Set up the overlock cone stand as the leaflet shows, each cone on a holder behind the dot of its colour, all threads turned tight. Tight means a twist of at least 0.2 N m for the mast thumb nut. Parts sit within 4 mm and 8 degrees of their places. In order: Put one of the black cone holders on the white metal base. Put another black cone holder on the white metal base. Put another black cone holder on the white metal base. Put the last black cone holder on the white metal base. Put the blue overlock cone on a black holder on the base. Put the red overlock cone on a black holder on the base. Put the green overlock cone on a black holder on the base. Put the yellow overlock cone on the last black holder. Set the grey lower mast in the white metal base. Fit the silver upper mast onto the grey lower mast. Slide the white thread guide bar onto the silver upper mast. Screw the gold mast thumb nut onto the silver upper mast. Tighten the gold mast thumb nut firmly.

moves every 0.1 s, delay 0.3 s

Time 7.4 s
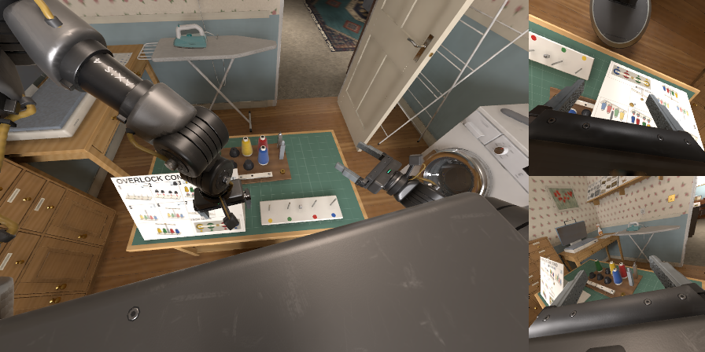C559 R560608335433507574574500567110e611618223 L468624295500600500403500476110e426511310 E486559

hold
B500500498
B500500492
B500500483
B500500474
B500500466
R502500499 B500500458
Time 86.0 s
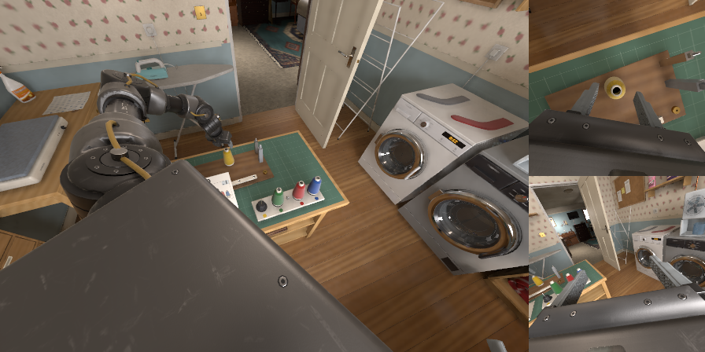C554 R615610232526507596596500474110e549620128 L444666421508593535598499479063e404562362 E543554

L500510499
L500521499
L500530499e515513506
L500530500
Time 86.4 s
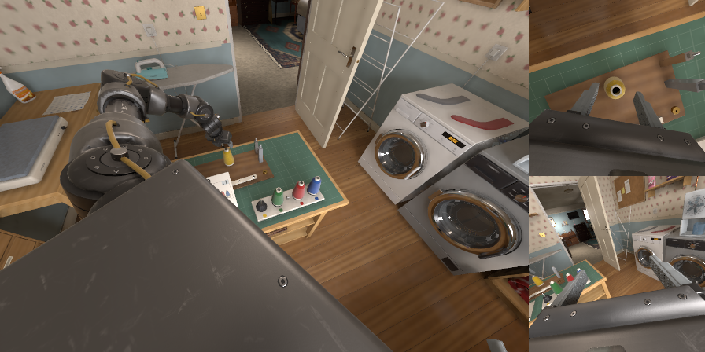C554 R615610232526507596596500474110e549620128 L444666421508593535598500479063e404562362 E543554

L501525500
L500518499
L499509499
hold
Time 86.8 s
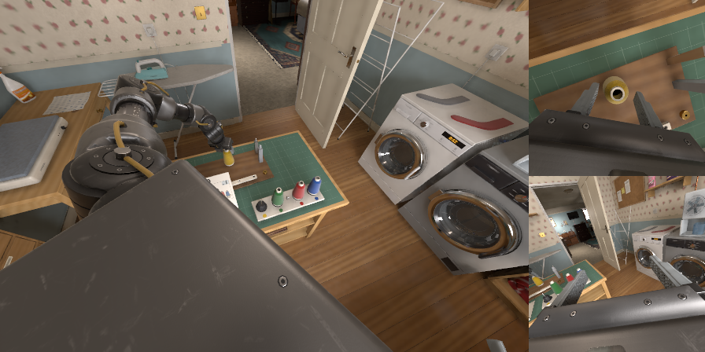C554 R615610232526507596596500474110e549620128 L444677421508593535598500479063e408567363 E543554

hold
L500500500500500501471
hold
hold
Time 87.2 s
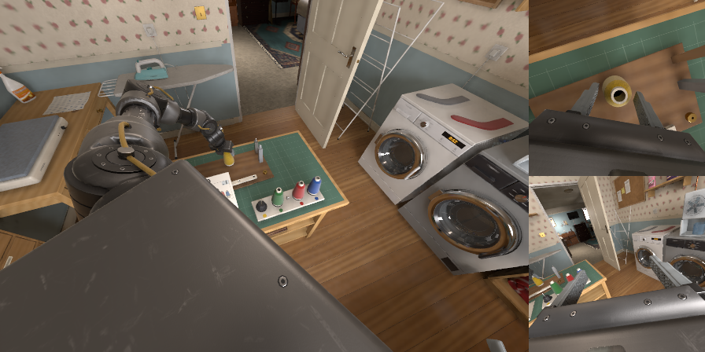C554 R615610232526507596596500474110e549620128 L444681421508593535598499479063e410570364 E543554

hold
hold
hold
hold
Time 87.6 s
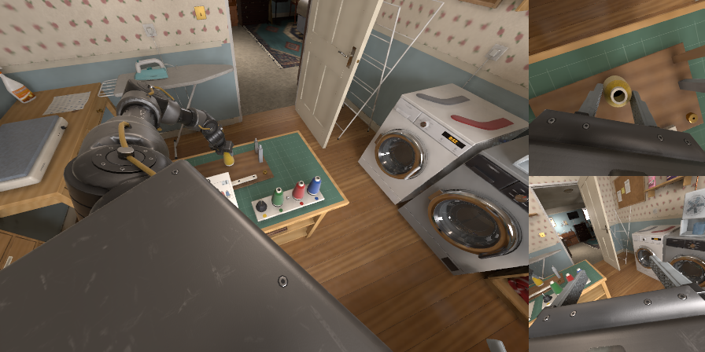C554 R615610232526507596596500474110e549620128 L444681421507593535598500479046e411570364 E543554

hold
L502488499
L505476497500502500500
L515466491500505499500
L525464482500508500500
L536465474500511500500
